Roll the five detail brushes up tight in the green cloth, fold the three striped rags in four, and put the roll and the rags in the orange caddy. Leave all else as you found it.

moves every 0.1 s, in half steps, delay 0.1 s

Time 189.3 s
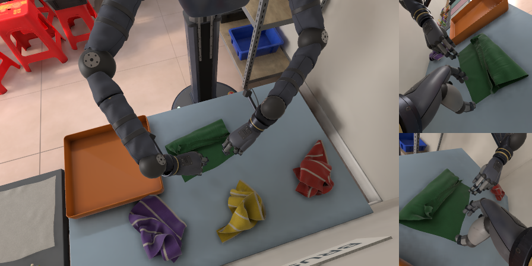C563 R485703316501600500590499544060t515509624i523584625m506584625r490540566l479539559e425622362 L526705337500600500585500552060t514491625i524416625m506416626r490460566l478460559e592650414

R509526498500488502500 L491518496
R504526499 L494520499
R502524500 L498520500
R498518500 L500516500
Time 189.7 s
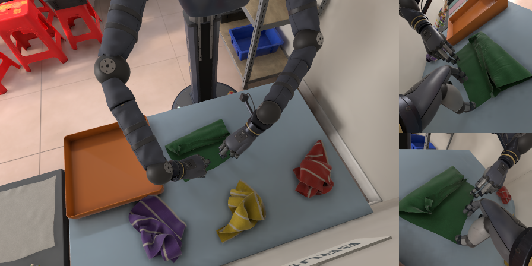C563 R487708315500600500586500551060t515509624i523584625m506584625r490540566l479539559e434626361 L524709336500600501586499551060t514491625i524416625m506416626r490460566l478460559e588651412

R500512500 L500512500
R500508500
hold
L500500500
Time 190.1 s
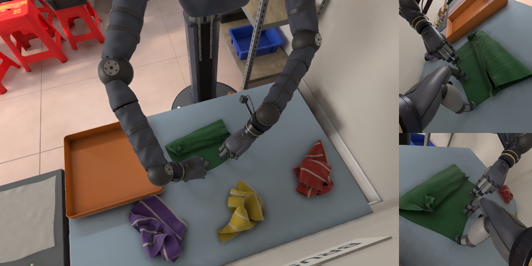C563 R487711315500600500586500551060t515509624i523584625m506584625r490540566l479539559e436628361 L524711336500600501586499551060t514491625i524416625m506416626r490460566l478460559e587651413

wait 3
R500500502 L498500501
R501504502 L498502501
R501506502 L496504501
R501508502 L498506500
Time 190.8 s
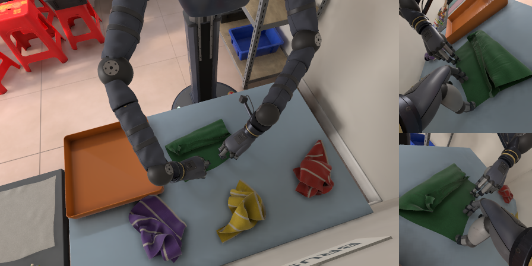C563 R487711315500600500586500551060t515509624i523584625m506584625r490540566l479539559e436628361 L523711336500600500586499551060t514491625i524416625m506416626r490460566l478460559e586651413

R501508502 L500506500
R500506500 L502508500
R500506500 L502508500m500499500
R500506500500500500500m501501501 L502508500
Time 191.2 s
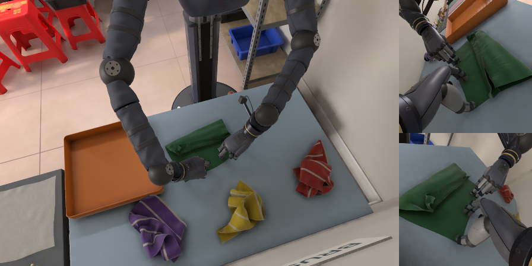C563 R487712315500600500586500551060t515509624i523584625m506584625r490540566l479539559e437629361 L523712336500600500586500551059t514491625i524416625m506416625r490460566l478460559e586652413

Rt500507500i500495500m501496500 Lt501494500i500505500m500505500
L500510500
R501508502i500495500m500495500 Lt501495500i500505500
Rt501505500i500495500m500496500 L502508500t501495500i500505500m500505500
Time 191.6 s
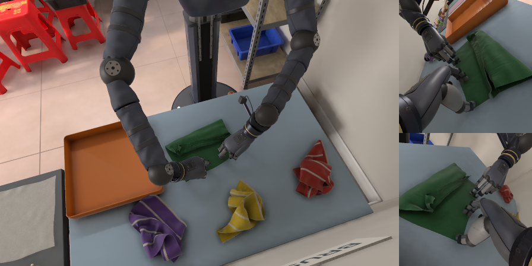C563 R487712315501600500586500550054t514512624i523581625m507582625r490540566l479539559e437629361 L522712336500600500586500551055t514489624i524419625m506419625r490460566l478460559e586652413

Rt501504500i500495500m500496500 Li500505500
Rt501504500m500496500 L504510501t500496500i500505500m500505500
R496508499t500504500i500495500m500496500 Lt500496500i500505500m500505500
Rt500504500m500496500 Lt500496500m500505500
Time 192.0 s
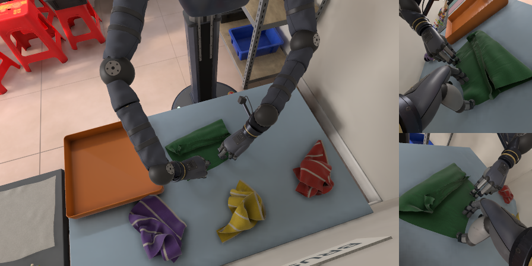C563 R488712316501600500586500551048t515516624i523579625m507577625r490540566l479539559e437629361 L522712336500600500586500551049t515486624i524421625m506422625r490460566l478460559e585652412

Rt500504500m500496500 L504512501t500496500i500505500m500505500
Ri500499500m500496501 Lt500495500i500505500m500505500
Rt500504501m500496501 Li500506500m500505500
Rm500496500 Lt500495500m500505500
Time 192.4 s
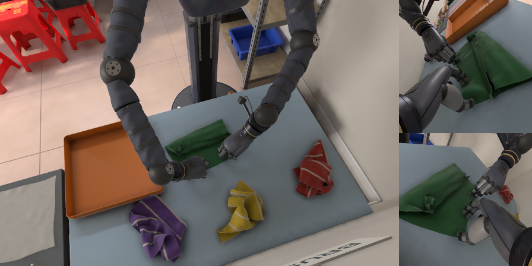C563 R488712316501600500586499550042t515519624i524579626m507573625r490540566l479539559e437629361 L522712336500600500586500551044t515483624i524422626m507426625r490460566l478460559e585652412

Rt500504500i501500500m500495500 Lt500495500i500506500m500506500
Rt500505500i500501500m500494500 Li500506500
Rt501506500m500495500 L506512501t501495500i500506500m500506500
Rm500494500 Lt501495500i500507500m500506500
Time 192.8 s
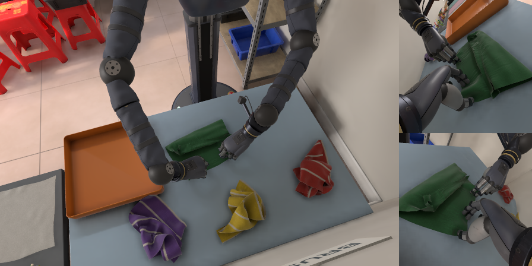C563 R488712316500600500586500551037t514522625i524579625m507570626r490540566l479539559e436629361 L522712336500600500586501551035t514479625i524428626m507429626r490460566l478460559e585652412

Rt500505500m499499500 Lt500495500i500507500m500502500
Rt500505500 Lt500495500i499508499
Rt500505500 L507514504t500495500i499509499m499501499
R496508499t500505500 Lt500495500i499504499
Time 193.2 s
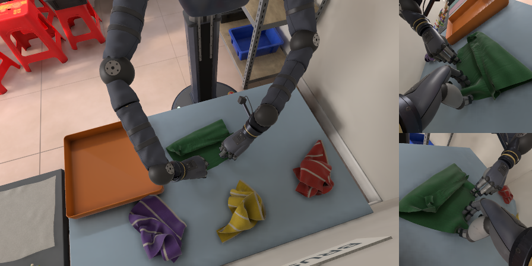C563 R488712316501600500586499551032t515527625i524580625m506569626r490540566l479539559e436629361 L522712336499600499586501551027t515473625i524433626m507431626r490460566l478460559e585652412

Rt500505500 Lt500495500i500502499
Rt500505500 Lt500495500
R498510500t500505500 Lt500495500
Rt500505500 L504514501t500494500
